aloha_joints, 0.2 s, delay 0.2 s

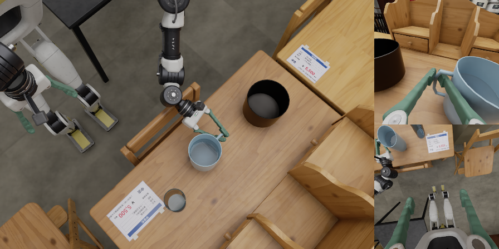R joints 156 7 -99 105 -75 39 -170, 434 -23 499, 0 0 -100, 0 -100 0, 124. L joints 86 35 -118 77 35 -55 -91, 758 344 111, 92 19 -33, 19 -98 -5, 4. Torso joints 485. Camera 882 36 1278, -21 20 -96, 70 71 -1
[1.493, 0.608, -2.057, 1.347, 0.618, -0.965, -1.584, 0.03, 2.728, 0.120, -1.723, 1.833, -1.307, 0.676, -2.963, 1.00, 0.485]

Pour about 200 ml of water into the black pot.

[1.545, 0.576, -2.109, 1.392, 0.653, -1.079, -1.698, 0.00, 2.728, 0.121, -1.722, 1.835, -1.306, 0.675, -2.961, 1.00, 0.485]
